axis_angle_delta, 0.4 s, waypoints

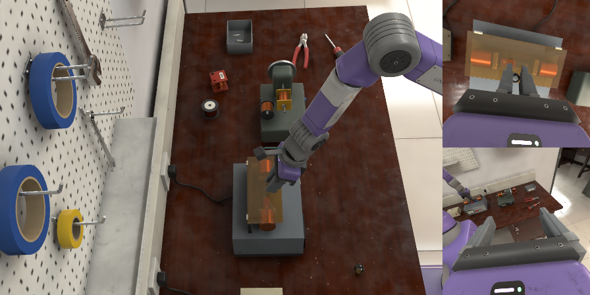R 405 -97 481, 20 92 -33, 98 -20 2, 94. L 20 660 180, 0 38 -92, 100 0 0, 18. Camera -809 678 1408, 61 8 -79, 2 -100 -8

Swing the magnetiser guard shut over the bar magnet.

right position: 0.0 0.0 0.0
left position: -0.1 -0.2 -0.3; rotation: -0.88 0.47 0.06 0.5; gripper: 3.6
